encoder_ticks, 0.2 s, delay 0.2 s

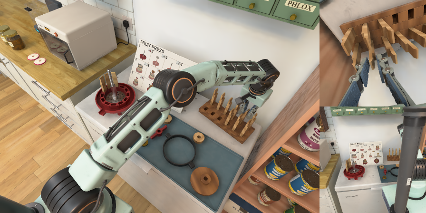R joints 12 63 -34 49 38 60 -24, 707 -316 135, 26 -8 -96, 30 95 0, 21. Torso joints 407. Base. Camera 27 -236 815, 55 32 -77, 51 -86 1
2189,2770,1656,2605,2482,2730,1780,21,407,0,0,2048

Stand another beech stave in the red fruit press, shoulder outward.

2189,2770,1657,2605,2482,2730,1780,0,407,0,0,2048
